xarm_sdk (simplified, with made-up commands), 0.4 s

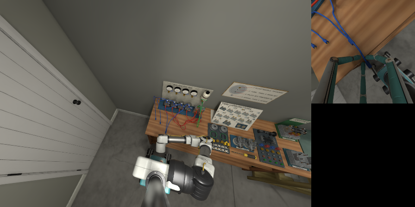R 297 -5 5, 44 -3 -90, -87 -27 -42, 18, tips 0 -15 199, 13 8 200, -14 8 199. Base. Camera 39 11 1184, 49 13 -86, 25 -97 0
arm.set_servo_cartesian([297.2, -4.8, 4.7, -155.2, -8.6, -76.5])
arm.set_gripper_position(87)
arm.move_thumb(0.0, -15.5, 199.3)
arm.move_index(12.7, 8.0, 199.8)
arm.move_middle(-13.5, 7.9, 199.2)
base.move(0.0, 0.0, 0.0)

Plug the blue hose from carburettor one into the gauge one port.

arm.set_servo_cartesian([297.6, -4.9, 4.5, -155.4, -8.7, -76.5])
arm.set_gripper_position(0)
arm.move_thumb(0.0, -8.5, 199.5)
arm.move_index(5.3, 3.6, 198.9)
arm.move_middle(-7.1, 4.6, 199.2)
base.move(0.1, 0.0, 0.0)
